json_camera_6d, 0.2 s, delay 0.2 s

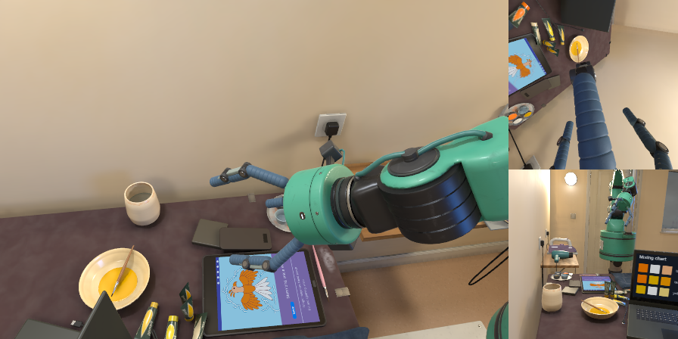R -25 74 573, -69 16 70, -68 18 -71, 128. Camera 880, 5 -70 -72
{"arm": {"position": [-0.025, 0.074, 0.573], "rotation": [0.242, 0.970, 0.012, -0.679, 0.178, -0.712], "gripper": 0.128}}

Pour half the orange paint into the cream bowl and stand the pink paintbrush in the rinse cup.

{"arm": {"position": [-0.020, 0.100, 0.599], "rotation": [0.130, 0.971, -0.202, -0.730, -0.044, -0.682], "gripper": 0.128}}
